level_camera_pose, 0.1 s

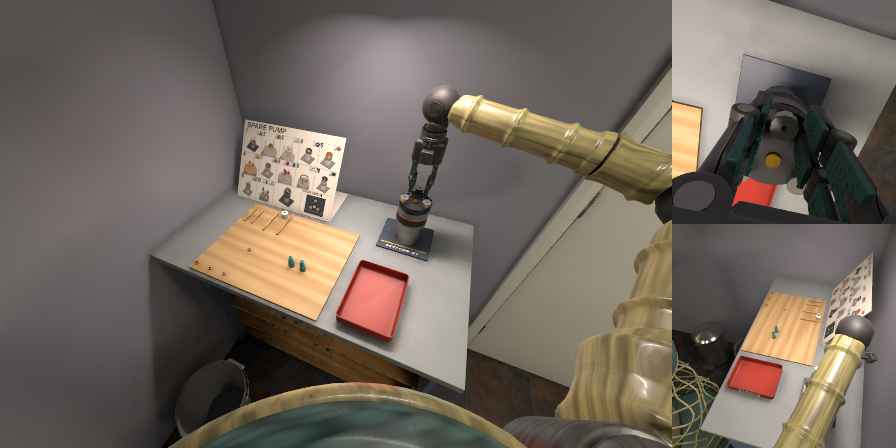R 255 442 649, 0 100 0, 91 0 -42, 32. Base. Head -13 43. Camera 1521, 0 68 73, 100 0 0
R564611412500600500591500458032 B500500500 E500500

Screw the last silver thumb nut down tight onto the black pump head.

R564611412500600500600500500032
